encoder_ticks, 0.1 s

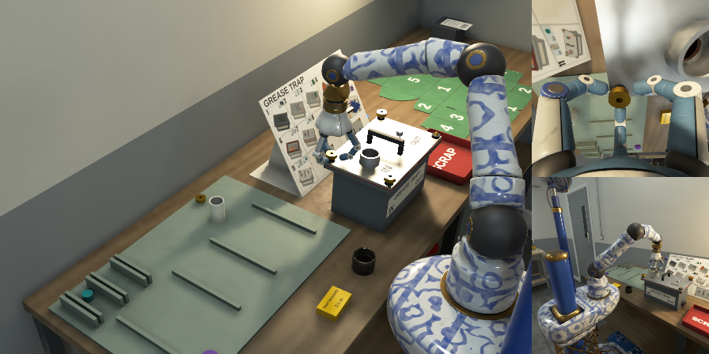R joints 59 44 64 92 -41 71 -133, 526 -146 177, 0 0 -100, -83 56 0, 38, tips 0 -27 132, 23 13 133, -23 13 132. Torso joints 577. Base. Camera -135 978 1057, 50 -64 -59, -79 -61 -1
2719,2549,2777,3092,1577,2857,532,38,0,-27,132,23,13,133,-23,13,132,577,0,0,2048

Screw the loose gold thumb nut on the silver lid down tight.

2728,2562,2798,3092,1559,2866,427,37,0,-27,132,24,13,133,-23,13,132,577,0,0,2048
